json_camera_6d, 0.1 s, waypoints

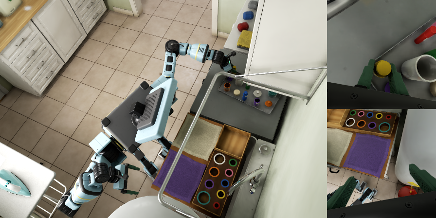R -139 364 1302, 70 35 63, 0 88 -48, 110. L 505 -283 1832, 70 28 66, 11 87 -49, 29. Base. Camera 1596, -16 -47 -87
{"right": {"position": [-0.139, 0.364, 1.302], "rotation": [0.716, -0.334, -0.613, -0.003, 0.877, -0.481], "gripper": 0.110}, "left": {"position": [0.505, -0.283, 1.832], "rotation": [0.708, -0.411, -0.574, 0.107, 0.866, -0.488], "gripper": 0.029}, "base": [0.000, 0.000, 0.000]}

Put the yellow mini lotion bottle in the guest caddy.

{"right": {"position": [-0.139, 0.364, 1.302], "rotation": [0.720, -0.327, -0.613, -0.005, 0.880, -0.476], "gripper": 0.110}, "left": {"position": [0.498, -0.301, 1.798], "rotation": [0.713, -0.408, -0.571, 0.105, 0.867, -0.488], "gripper": 0.025}, "base": [0.000, 0.000, 0.000]}
